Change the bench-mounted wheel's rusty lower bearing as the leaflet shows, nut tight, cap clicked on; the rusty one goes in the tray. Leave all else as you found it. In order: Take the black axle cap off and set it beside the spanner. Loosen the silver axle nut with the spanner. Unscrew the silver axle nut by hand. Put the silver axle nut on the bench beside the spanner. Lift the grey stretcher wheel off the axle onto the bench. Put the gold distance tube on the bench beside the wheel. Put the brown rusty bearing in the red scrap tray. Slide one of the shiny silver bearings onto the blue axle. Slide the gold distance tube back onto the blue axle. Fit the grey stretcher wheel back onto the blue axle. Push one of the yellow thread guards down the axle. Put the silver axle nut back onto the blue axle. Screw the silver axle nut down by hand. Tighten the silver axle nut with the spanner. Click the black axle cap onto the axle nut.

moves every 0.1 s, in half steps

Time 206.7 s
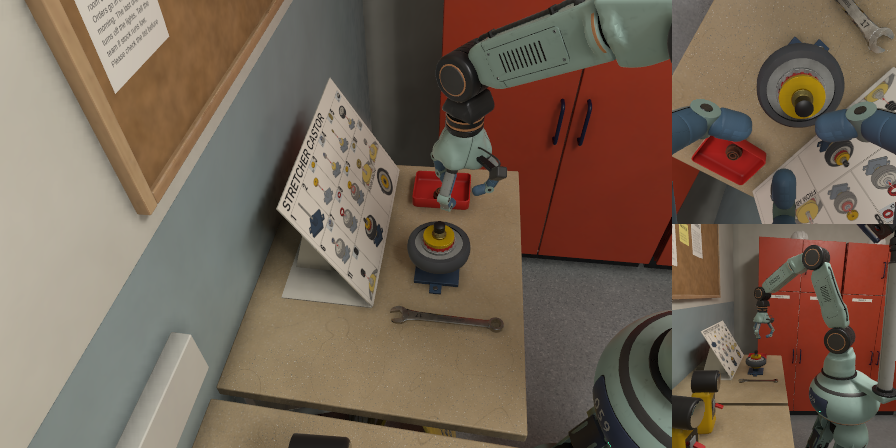C544 R539665433499600500400499504047t500468633i527516633m473516633e589562374

done
